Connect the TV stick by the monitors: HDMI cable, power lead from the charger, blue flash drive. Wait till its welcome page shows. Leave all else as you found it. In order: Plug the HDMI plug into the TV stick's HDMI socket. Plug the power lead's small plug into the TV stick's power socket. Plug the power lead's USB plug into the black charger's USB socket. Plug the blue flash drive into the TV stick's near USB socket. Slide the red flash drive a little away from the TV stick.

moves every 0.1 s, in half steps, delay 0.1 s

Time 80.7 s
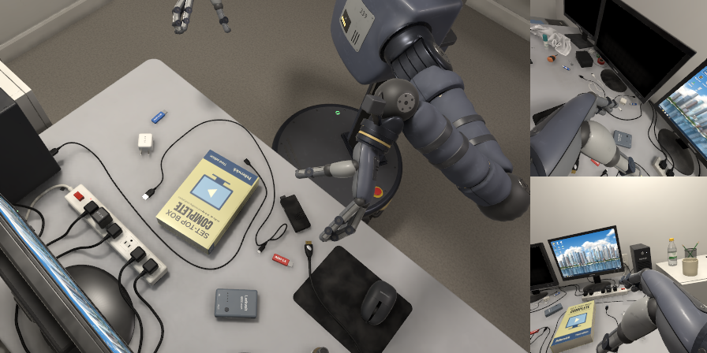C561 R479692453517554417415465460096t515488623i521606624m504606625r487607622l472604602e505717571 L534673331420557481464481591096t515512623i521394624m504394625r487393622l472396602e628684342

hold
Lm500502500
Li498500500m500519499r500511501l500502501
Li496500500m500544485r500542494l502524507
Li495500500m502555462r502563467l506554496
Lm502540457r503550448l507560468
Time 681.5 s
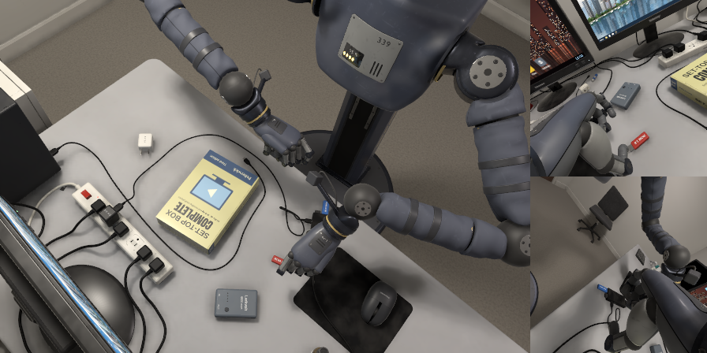C561 R531728384515595473588474460032t516515608i516579609m506543574r490540566l478540559e450669462 L532736327474596504566515573032t515486609i516421609m507457574r490460566l479461560e641693323

L513462487490528506500
L511466488492526505500
L509472492492524505500
R500500500 L508478495493518504500
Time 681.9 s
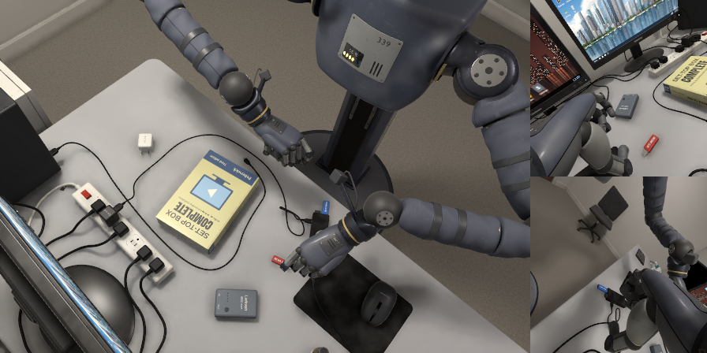C561 R531728384515595473588474460032t516515608i516579609m506543574r490540566l478540559e450669462 L534728324471596503579523557032t515486609i516420609m507457574r490460566l479461560e649686323

L507482496497512502500
L502490496498508501500
hold
L500500500
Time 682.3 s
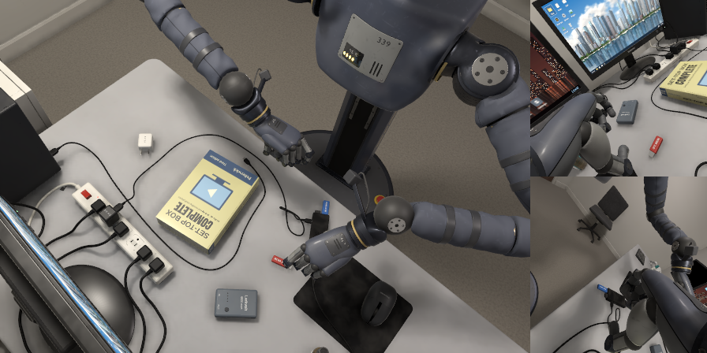C561 R531728384515595473588474460032t516515608i516579609m506543574r490540566l478540559e450669462 L535725323469595503583526549032t515486609i516420609m507457574r490460566l479461560e651683323

hold
hold
hold
hold
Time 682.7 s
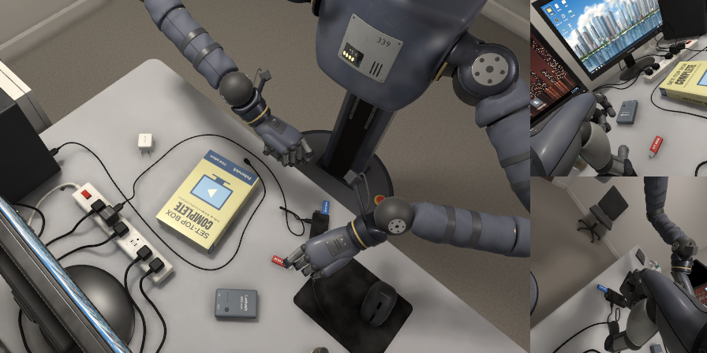C561 R531728384515595473588474460032t516515608i516579609m506543574r490540566l478540559e450669462 L535725323469595503583526549032t515486609i516420609m507457574r490460566l479461560e651683323

hold
hold
hold
hold
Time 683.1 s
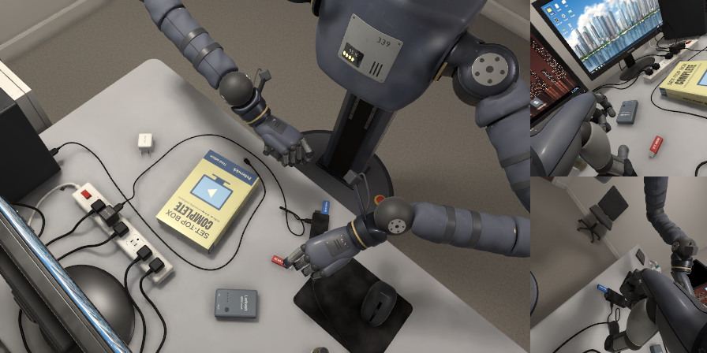C561 R531728384515595473588474460032t516515608i516579609m506543574r490540566l478540559e450669462 L535725323469595503583526549032t515486609i516420609m507457574r490460566l479461560e651683323

hold
hold
hold
hold
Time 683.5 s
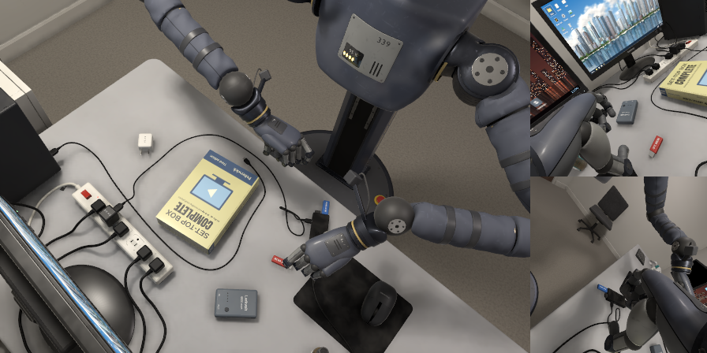C561 R531728384515595473588474460032t516515608i516579609m506543574r490540566l478540559e450669462 L535725323469595503583526549032t515486609i516420609m507457574r490460566l479461560e651683323

hold
hold
hold
hold
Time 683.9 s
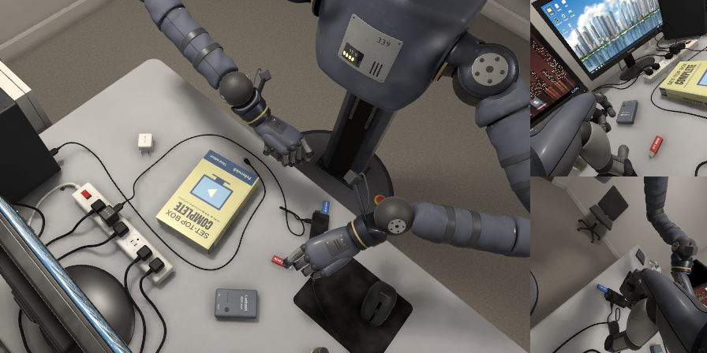C561 R531728384515595473588474460032t516515608i516579609m506543574r490540566l478540559e450669462 L535725323469595503583526549032t515486609i516420609m507457574r490460566l479461560e651683323

done
